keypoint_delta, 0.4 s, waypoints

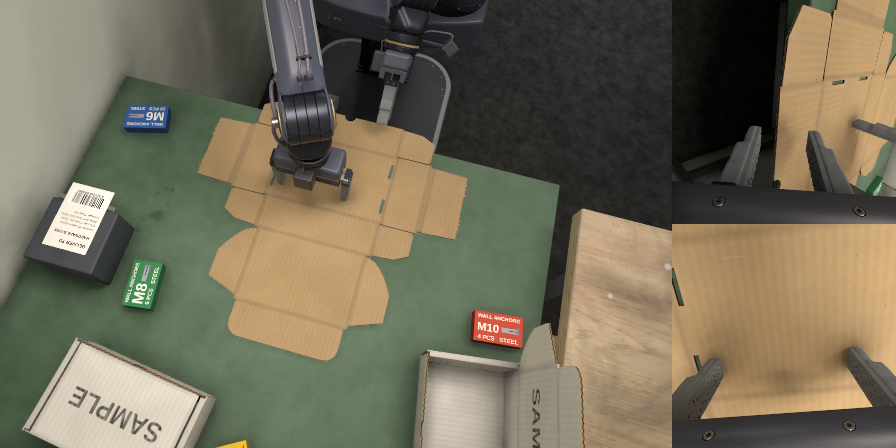R -37 812 384, 0 100 0, 96 0 -28, 110. L 99 808 531, -19 71 -68, -20 -70 -68, 40. Base. Camera 1629, 1 93 35, 100 -1 0

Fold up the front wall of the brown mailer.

R499507501500500499500499498 L500513501500501499499501499 B500500500
